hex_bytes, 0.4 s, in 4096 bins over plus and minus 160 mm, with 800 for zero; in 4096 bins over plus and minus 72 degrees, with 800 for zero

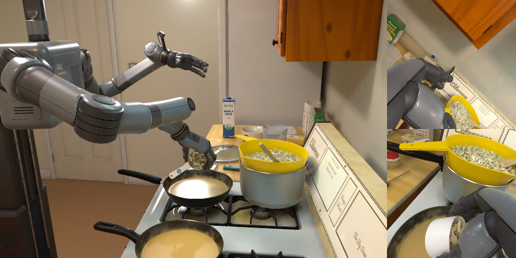R 1 436 1118, -6 91 41, 99 11 -9, 56, tips 17 10 124, 27 82 125, 6 82 124, -15 76 121. L -11 134 1375, 33 24 -91, -91 -19 -38, 96, tips 17 13 122, 29 -106 123, 6 -107 125, -18 -107 121. Base. Camera 1507, -1 28 96, 100 3 0

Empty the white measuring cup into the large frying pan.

84B7DB83E84EAB17B7940800800800800800800800800800800800800800800800800800800000800800800800800800800800800800800800800800800
